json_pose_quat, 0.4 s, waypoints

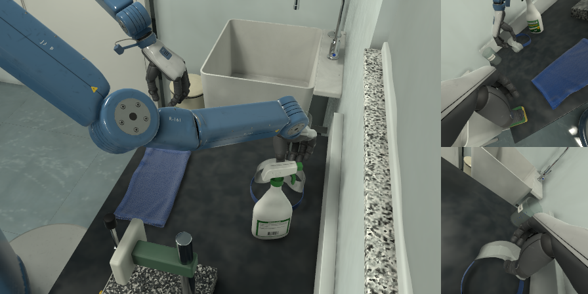R 810 -436 890, -7 -10 -99, 80 59 -12, 56, tips 21 28 177, 30 104 178, 5 105 178, -18 105 173, -39 106 155. L 584 -52 983, -12 12 -99, -68 71 17, 36, tips 22 -38 177, 30 -95 178, 6 -95 178, -18 -95 173, -39 -98 155. Camera 184 -1111 1775, 37 64 -67, 86 -51 0
{"right": {"position": [0.810, -0.436, 0.890], "rotation": [0.006, -0.449, -0.892, 0.062], "gripper": 0.056, "thumb": [0.021, 0.028, 0.177], "index": [0.030, 0.104, 0.178], "middle": [0.005, 0.105, 0.178], "ring": [-0.018, 0.105, 0.173], "little": [-0.039, 0.106, 0.155]}, "left": {"position": [0.584, -0.052, 0.983], "rotation": [0.033, 0.370, -0.925, -0.078], "gripper": 0.036, "thumb": [0.022, -0.038, 0.177], "index": [0.030, -0.095, 0.178], "middle": [0.006, -0.095, 0.178], "ring": [-0.018, -0.095, 0.173], "little": [-0.039, -0.098, 0.155]}}

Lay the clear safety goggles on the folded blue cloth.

{"right": {"position": [0.804, -0.433, 0.889], "rotation": [0.008, -0.444, -0.894, 0.061], "gripper": 0.040, "thumb": [0.021, 0.035, 0.177], "index": [0.030, 0.094, 0.178], "middle": [0.005, 0.097, 0.178], "ring": [-0.018, 0.094, 0.173], "little": [-0.039, 0.097, 0.155]}, "left": {"ring": [-0.018, -0.096, 0.173]}}
